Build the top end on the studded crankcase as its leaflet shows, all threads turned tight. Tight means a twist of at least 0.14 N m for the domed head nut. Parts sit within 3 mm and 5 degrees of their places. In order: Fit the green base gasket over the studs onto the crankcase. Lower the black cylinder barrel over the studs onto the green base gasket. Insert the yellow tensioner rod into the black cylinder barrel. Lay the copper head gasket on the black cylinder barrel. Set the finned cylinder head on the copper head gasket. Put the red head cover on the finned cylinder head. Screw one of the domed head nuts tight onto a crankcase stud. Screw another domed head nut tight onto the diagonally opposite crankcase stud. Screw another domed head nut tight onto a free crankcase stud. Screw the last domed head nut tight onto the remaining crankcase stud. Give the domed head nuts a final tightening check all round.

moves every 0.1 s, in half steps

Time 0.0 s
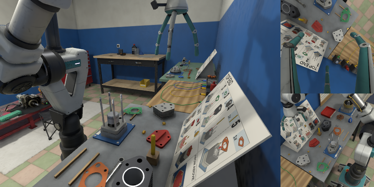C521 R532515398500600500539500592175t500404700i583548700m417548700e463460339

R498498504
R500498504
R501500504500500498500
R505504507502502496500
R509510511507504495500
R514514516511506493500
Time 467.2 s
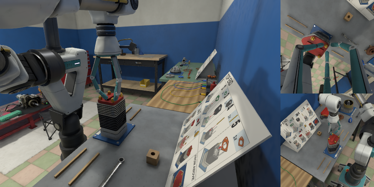C521 R472548372500600500462500407029t500479699i518510699m481510699e446489289

R498518500
R496508498
R495502493
R492500487
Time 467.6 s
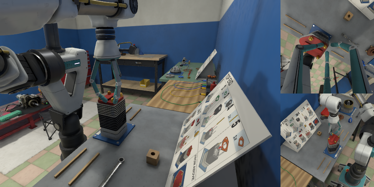C521 R472551370500600500462500407030t500478700i518510699m481510699e445490287

R488498480
R485498472
R482498464t500505499e453508470
R479500455t500511498e448512467
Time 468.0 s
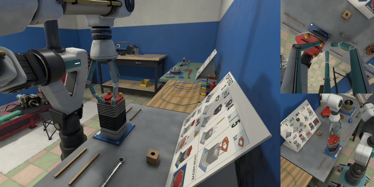C521 R470550366500600501463501407040t500462702i518510699m481510699e440492284

R478500451t500518496
R478502451t500527495
R478504453t500537493
R481504461496502501500t500547492
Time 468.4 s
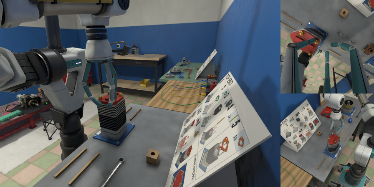C521 R468550362501600502463502407052t500444703i518510699m481510699e432494279

R484504468496504501500t500553490
R484502470496520503500
R482502468496538503500
R480502465496552503500
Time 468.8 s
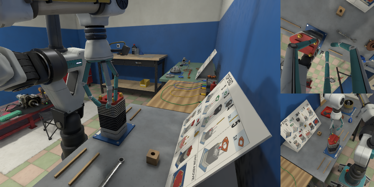C521 R467551359500600501449501414030t500478699i518510699m481510699e430495278

R476504469496552503500
R487498492498536500500t500493503
Rt500483506
Rt500484505
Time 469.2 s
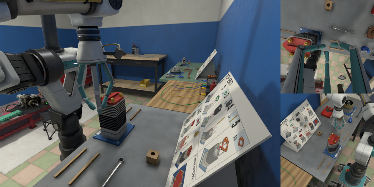C521 R465551355500600500433500426026t500484698i518510699m481510699e428494277

Rt500492502
hold
R500498504500502500500
hold
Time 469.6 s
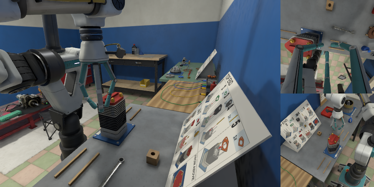C521 R465551357500600500433500426029t500479699i518510699m481510699e429493278

hold
R501484508500484500500
R506472517500466500500e509488509
R514468532500444500500
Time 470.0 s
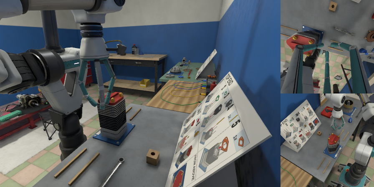C521 R466548358500600500443500418029t500479699i518510699m481510699e430492279

R522474549498426500500
R531482562500416500500
R536492571500412500500
R535496575500412500500e581508548
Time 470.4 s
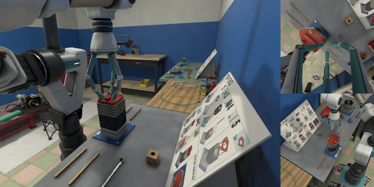C521 R472546369500600500492500400029t500479699i518510699m481510699e443491286

R535498577500412500500e578508552
R533498573500414500500e570508553
R530500566500422500500
R524502553500446498500
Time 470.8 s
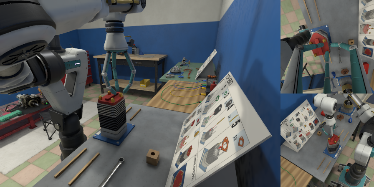C521 R477546380499600499538500407029t500479699i518510699m481510699e458491297

R517506540502470498500
hold
R503502510500496500500
hold
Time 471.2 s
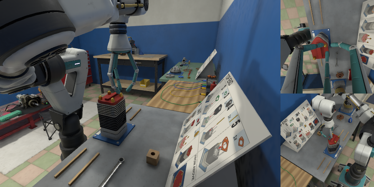C521 R480547385500600500550500413029t500479699i518510699m481510699e462493301

hold
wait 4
R498498502
R498500500
hold
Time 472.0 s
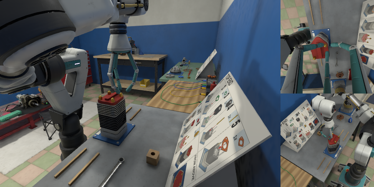C521 R480547385500600500550500413029t500479699i518510699m481510699e462493301

R498500500
R498498502
hold
hold
R498510504500498500500
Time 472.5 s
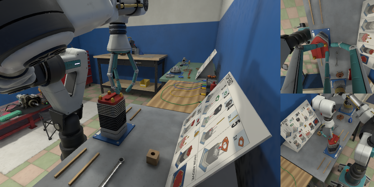C521 R480547385500600500550500413029t500479699i518510699m481510699e462493301

R498520504500496500500
R498522504500496500500
R500516502
R502508500
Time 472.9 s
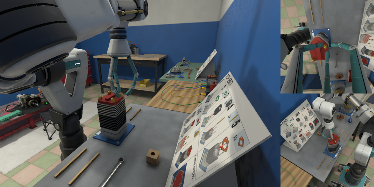C521 R479551385500600500552500414029t500479699i518510699m481510699e462495300

R505504495
R508500487
R513498479
R518498472
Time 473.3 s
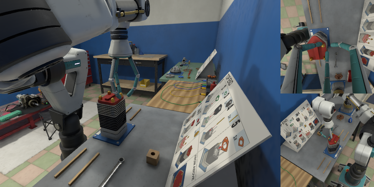C521 R481551382500600500552500415035t500470701i518510699m481510699e461496298

R522500466t500507498
R525500459t500513497
R528502455t500521496
R528502455t500530495
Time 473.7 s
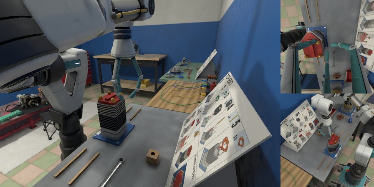C521 R484551378499600501552501415047t500452702i518510699m481510699e458499294

R527502457t500541494
R523504462t500550492
R518504468496504498500t500555490
R518504472496516498500t500557490e487490492
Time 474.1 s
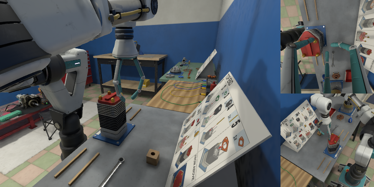C521 R485551376498600502552503415055t500440703i518510699m481510699e456500292

R519502474494530497500e490484497
R522502472495540495500
R511504473496540500500t500540492
R500496496498528498500t500489503
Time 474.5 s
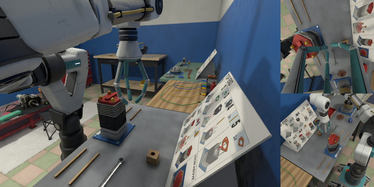C521 R489552370499600501531501405018t500496694i518510699m481510699e455499291

Rt500483505
Rt500486504
Rt500494502
hold
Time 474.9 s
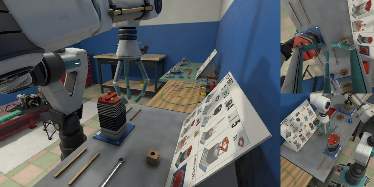C521 R489551371500600500528500404029t500479699i518510699m481510699e455497292

R498498504
hold
hold
hold
R495488505500516500500
